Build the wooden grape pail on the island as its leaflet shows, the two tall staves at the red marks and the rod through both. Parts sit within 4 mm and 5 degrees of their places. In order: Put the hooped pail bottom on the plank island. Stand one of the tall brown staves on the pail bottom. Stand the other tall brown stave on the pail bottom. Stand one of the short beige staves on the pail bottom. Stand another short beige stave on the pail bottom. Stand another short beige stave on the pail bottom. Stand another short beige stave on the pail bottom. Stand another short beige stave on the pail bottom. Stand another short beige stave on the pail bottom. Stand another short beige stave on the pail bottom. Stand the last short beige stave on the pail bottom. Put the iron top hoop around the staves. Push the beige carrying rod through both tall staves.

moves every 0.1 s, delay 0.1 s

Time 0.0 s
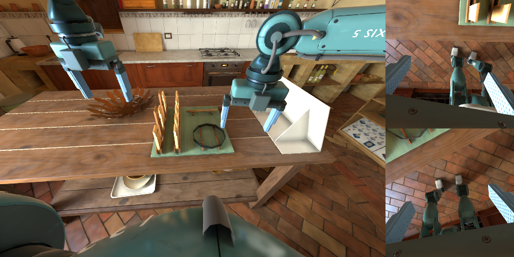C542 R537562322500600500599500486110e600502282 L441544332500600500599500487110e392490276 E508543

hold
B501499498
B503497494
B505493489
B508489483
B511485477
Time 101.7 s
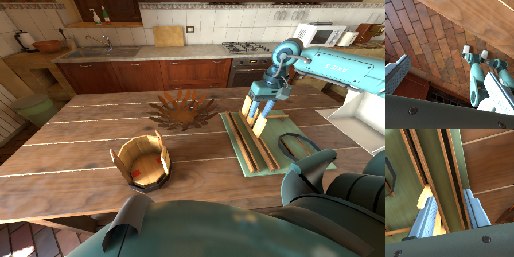C544 R565579352498600499400498493040e617530298 L371535266500600500593500537110e378502195 E479545

R536510531501499499500
R524509521
R512505511
R504502504
hold
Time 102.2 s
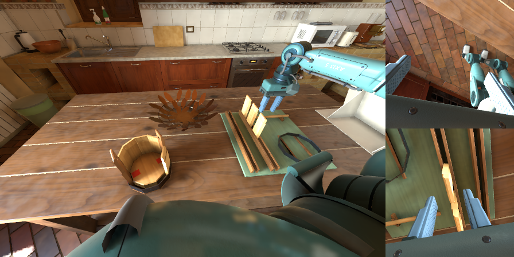C544 R579583364499600500400499491040e616531299 L371535266500600500593500537110e378502195 E479545

hold
R500508500500500499492
R499516500
R499520500500500499500
R499521500500500499494
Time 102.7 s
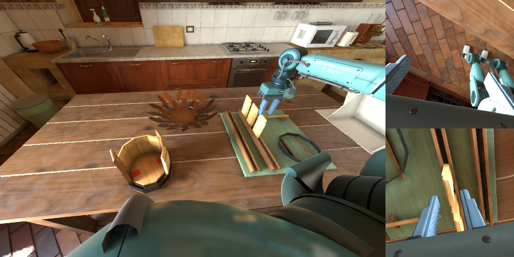C544 R579589364501600500400500492032e616532300 L371535266500600500593500537110e378502195 E479545

R499520500
R500516500501500500474
R500509500
R500503500
hold
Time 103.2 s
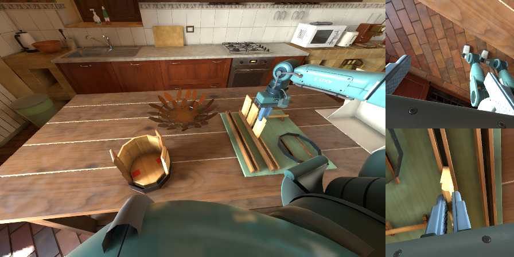C544 R579596364501600500400501492008e616533300 L371535266500600500593500537110e378502196 E479545

R500498500
R500490500
R499479500
R497467498
R492461495
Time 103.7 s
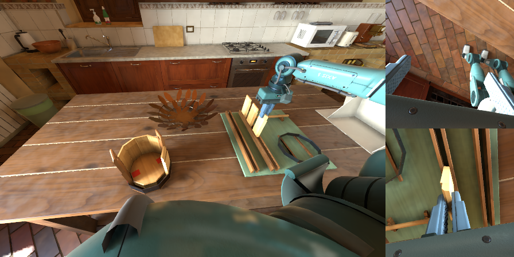C544 R578590364501600501400501492008e616532299 L371535266500600500593500537110e378502195 E479545

R478468487499501500500
R462480478499503500500
R452491472500507500500
R448497469500511500500
R446500468499513500500e486487516
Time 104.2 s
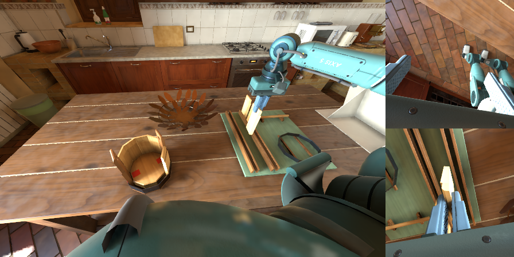C544 R558577352501600501400501501008e613528303 L371535266500600500593500537110e378502195 E479545

R445501469499513501500e482483519
R446501469499514501500e478482521
R446502468499514501500e473481523
R445501468500514501500e466480525
R445501468500514500500e460478526
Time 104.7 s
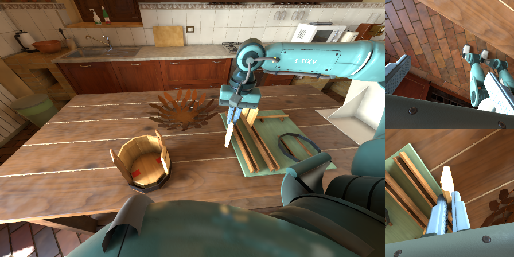C544 R531577337501600500403501524008e604520312 L371535266500600499593500537110e378502195 E479545

R445501468499514500500e453479526
R445501468499514501500e450480523
R445501468500514501500e446481519
R445501468500513501500e441482515
R445500468499513501500
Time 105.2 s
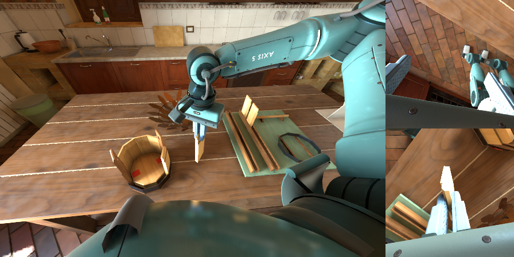C544 R499578318501600501413501550008e571507326 L371535266500600499593500537110e378502195 E479545

R445501469499511501500
R449504471500507501500
R456507475500504501500
R471513484
R486517493
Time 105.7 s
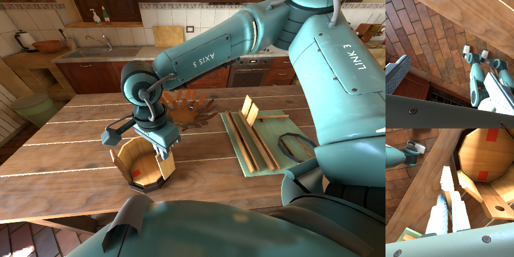C544 R476580305501600500420501560008e546504327 L371535266500600499593500537110e378502196 E479545

R496512499
R499504500
hold
hold
R495502504
R490504507
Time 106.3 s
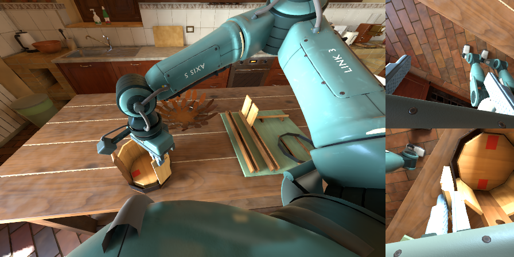C544 R474584304500600500420500560008e541506328 L371535266500600500593500537110e378502195 E479545

R490505507
R493506504
R496508502
R499510501
R500511501
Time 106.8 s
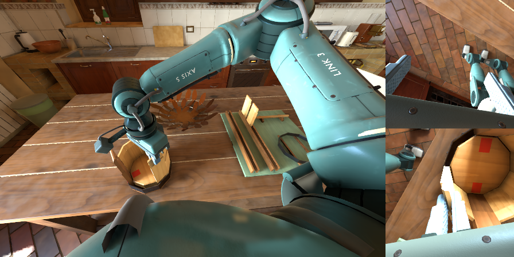C544 R470588307500600500420500560008e538509328 L371535266500600500593500537110e378502195 E479545

R500513500
R499515500
R500514500
R500510500
R500507500
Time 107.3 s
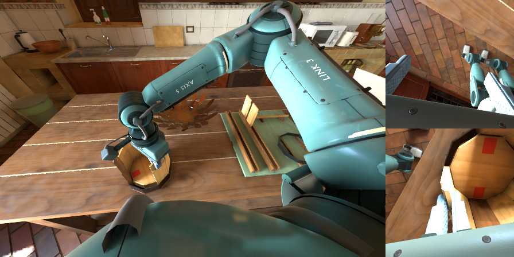C544 R470594307501600500420500560008e536512329 L371535266500600500593500537110e378502195 E479545

R500504500
hold
hold
R500501500500500500516
R500500500
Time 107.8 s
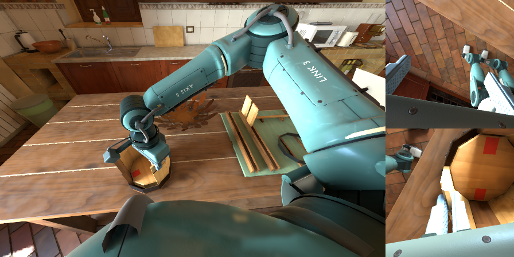C544 R470596307501600500420500560008e535512330 L371535266500600500593500537110e378502196 E479545

R500499501
R500496500500500500509
R502487499
R504476498
R507462498e515478494
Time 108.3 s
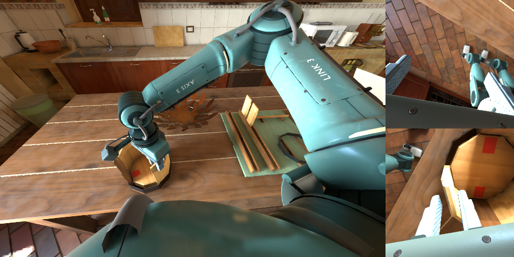C544 R471592307501600500420500560026e536511329 L371535266500600500593500537110e378502195 E479545

R512453500500500500514
R523459511500499500500
R534473524500497499500
R542491535500495499500
R545504542501492499500
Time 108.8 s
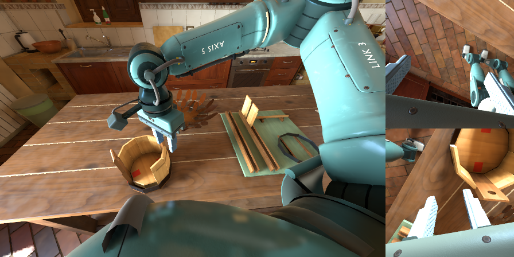C544 R483573313501600501418500558040e552502327 L371536266500600500593500537110e378503195 E479545

R546511545501490499500
R545513545501489499500
R545513545502488499500e542517492
R545511546502488499500e539516490
R545508547502488499500e535515489
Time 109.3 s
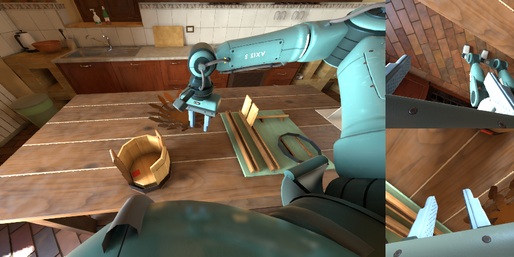C544 R510579340501600503408500538040e583513324 L371535266500600500593500537110e378502195 E479545

R546507547502488499500e531514488
R546506547502488499500e527513488
R545504546502488500500e521512490
R545502546503488500500e517510491
R545501547503488499500e511507494
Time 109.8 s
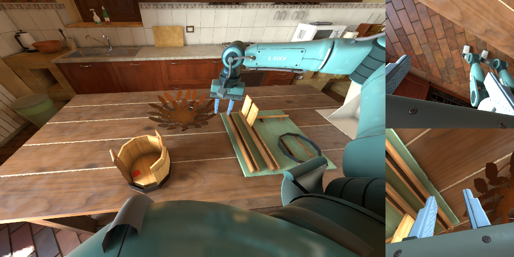C544 R533582362501600505402500519040e594519319 L371535266500600500593500537110e378502195 E479545

R545500547502488499500
R545500547502489500500
R546500547502489500500
R545500547502490500500
R543500546502492500500
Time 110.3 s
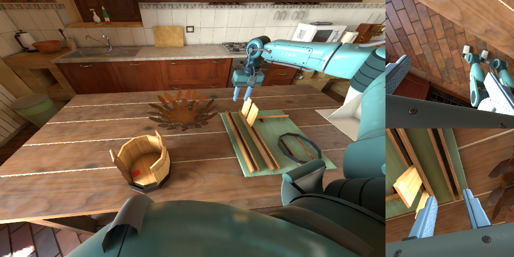C544 R558582387500600508400500498040e597524318 L371535266500600500593500537110e378502195 E479545

R540501543502495500500
R530502532
R519504521
R508503511
hold
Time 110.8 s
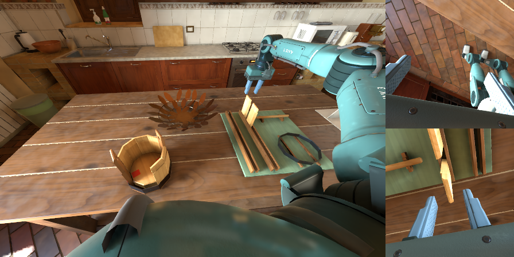C544 R575584404499600509400500491040e588527325 L371535266500600500593500537110e378502195 E479545

hold
hold
R499511501501500499492
R499523501501500499486
R500527501
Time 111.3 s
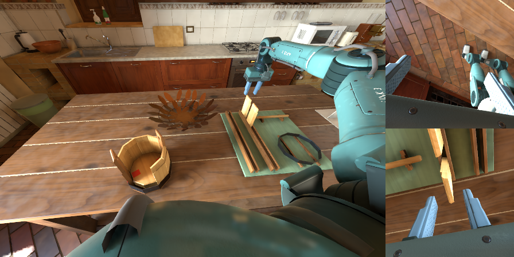C544 R575589405500599510400501491040e588529325 L371535266500600500593500537110e378502195 E479545

R500524501500500500460
R500514500
R500505500
hold
hold
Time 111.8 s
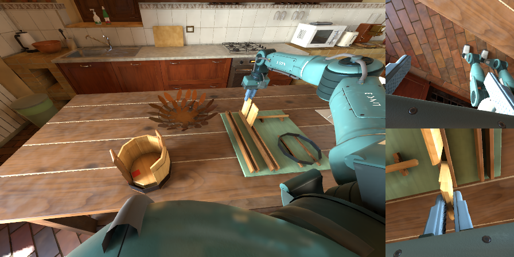C544 R575595405500599510400501491009e588532326 L371535266500600500593500537110e378502195 E479545

hold
R500498500
R499489500
R499478499
R497466497e501482497
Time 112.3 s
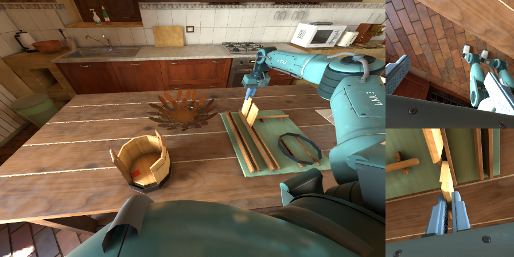C544 R575591405500599510400501491008e588530325 L371535266500600499593500537110e378502195 E479545

R494460492
R483467479500501500500
R472479465500503500500
R465490456499507500500
R462496451499512500500
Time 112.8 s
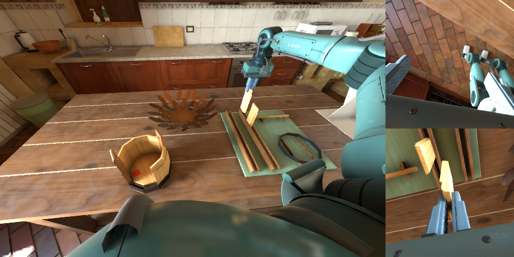C544 R566576394501599511400501495008e595522320 L371535266500600499593500537110e378502195 E479545

R460499450499516500500
R460500450499518500500
R460500450499519501500e502495497
R460500450499519501500e498491499
R460500450499519500500
